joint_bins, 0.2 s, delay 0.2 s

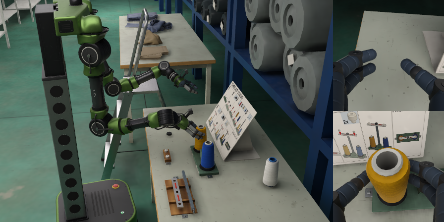R joints 30 -6 115 57 -79 52, 557 -348 861, 80 -13 -59, -16 -99 0, 49, tips 0 -32 145, 12 32 147, -12 35 146. L joints 0 12 98 54 -73 57, 695 114 889, 80 -18 -57, -22 -98 1, 36, tips 0 27 146, 12 -26 146, -12 -26 147. Torso joints 555. Base. Camera -45 -1921 1802, 24 87 -44, 96 -27 -2

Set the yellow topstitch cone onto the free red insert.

130 124 137 128 124 132 106 128 124 129 128 133 128 128 133 128 128 128 128 128 128 128 72 128 128 128 128 128 128 128 128 128 128 128 128 128
